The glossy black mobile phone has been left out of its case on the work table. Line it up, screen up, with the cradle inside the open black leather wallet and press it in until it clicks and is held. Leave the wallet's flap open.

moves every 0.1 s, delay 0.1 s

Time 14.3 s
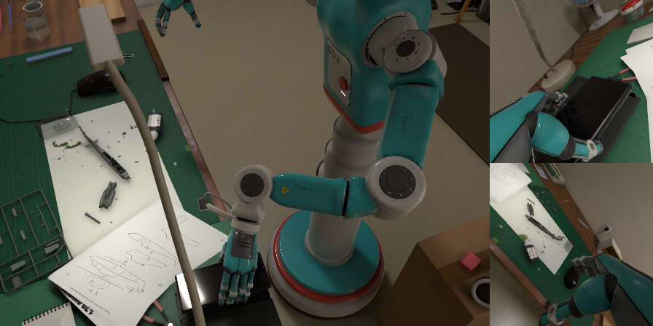C549 R464624449500600500407500464064t510492581i514569582m503570583r492570580l481569568e500606502 L488663328470595488499512599063t513502581i513425580m501431583r488434581l481425563e552629346

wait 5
L501499501
hold
hold
L501503500500499498500
L501507499500499496500
L501509499500500496500
L501507500
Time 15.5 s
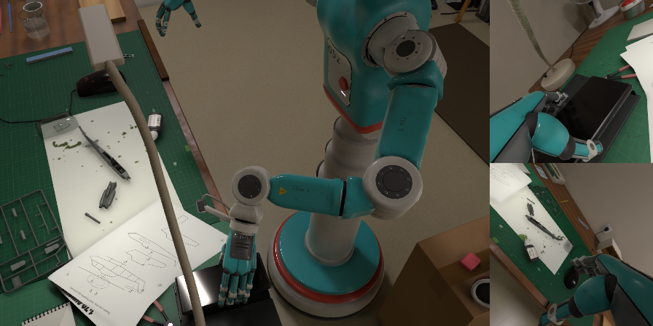C549 R464624449500600500407500464064t510492581i514569582m503570583r492570580l481569568e500606502 L488664328473595488498512599063t513502581i513425580m501431583r488434581l481425563e551629347

L501505501499500499500
L501503501
L500502500498500499500
L499501500
L499500500498500500500
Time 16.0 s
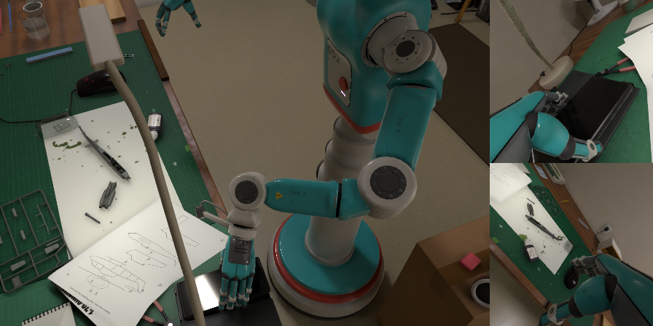C549 R464624449500600500407500464064t510492581i514569582m503570583r492570580l481569568e500606502 L488668328475596486499514599063t513502581i513425580m501431583r488434581l481425563e550631348

L499499501497500501500
L500499501497500501500
L500500501497500502500
L501500500498500502500
L501500500498500503500
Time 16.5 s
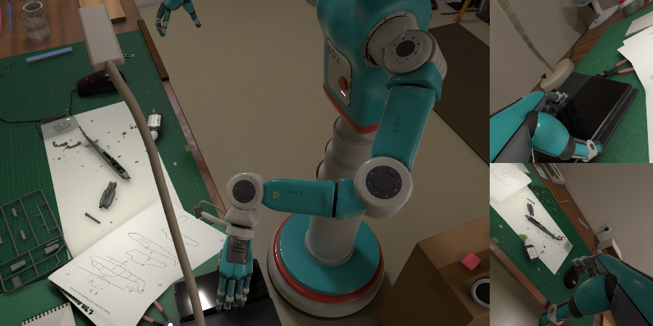C549 R464624449500600500407500464064t510492581i514569582m503570583r492570580l481569568e500606502 L487668328474595482498518598063t513502581i513425580m501431583r488434581l481425563e549631349

L501500501498499503500
L501500501498499502500
L500500501498500502500
hold
L501499500499500501500
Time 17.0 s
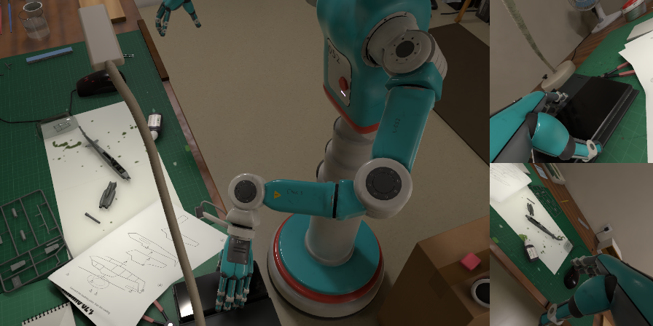C549 R464624449500600500407500464064t510492581i514569582m503570583r492570580l481569568e500606502 L486669327470593479497521598063t513502581i513425580m501431583r488434581l481425563e549632349

hold
hold
hold
Lt498496500m501507501r500503501
Lt499500500i500499500m500500501r500500501
L501499501t500502500i500498499m500498499r500498500l500498498
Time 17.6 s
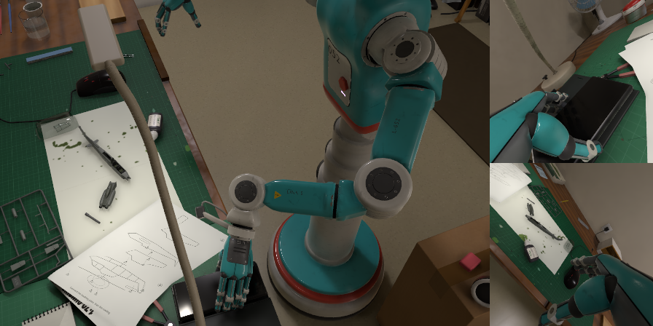C549 R464624449500600500407500464064t510492581i514569582m503570583r492570580l481569568e500606502 L486669327470593478497522597063t513502581i513425580m501430583r488433581l481425563e550632349

Lt500504500i500496497m500496497r499496499l500497497
Lt500510497i500494495m501492494r500492496l499494494
Lt498510497i500499499m501494497r501493497l500498498
Lt498506497i500503502m501499500r503496498l501501501
Lt498501499i500505503r503499499l502505505
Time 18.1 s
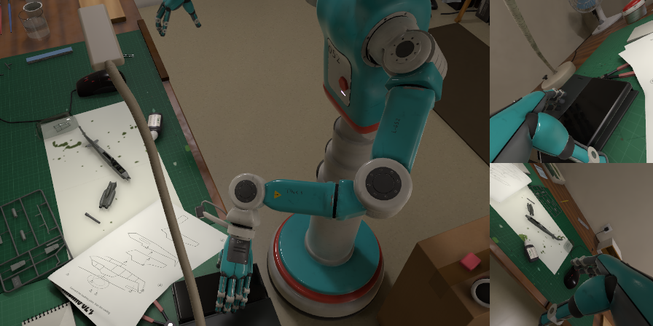C549 R464624449500600500407500464064t510492581i514569582m503570583r492570580l481569568e500606502 L486669327470593478497522597063t512513579i514420576m502423579r489425578l480421559e549632349

Lm501502501l501505505
hold
L501498500t499500500
L501495500i500501500
L502493500503499501500
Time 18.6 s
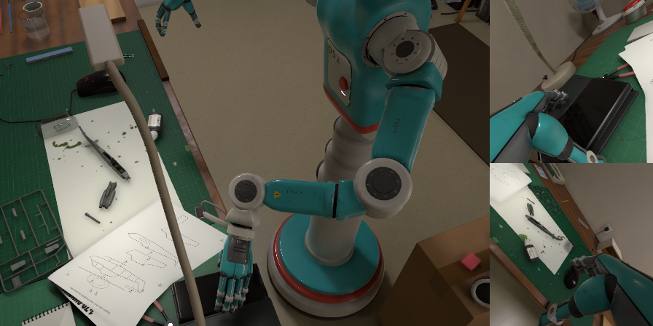C549 R464624449500600500407500464064t510492581i514569582m503570583r492570580l481569568e500606502 L486668327470593478497522597063t510513579i513425579m503425580r491425577l481427564e549632349

L502492499508499504500
L502492498511499505500e504492495
L503492498511499505500
L503493498508499504500
hold
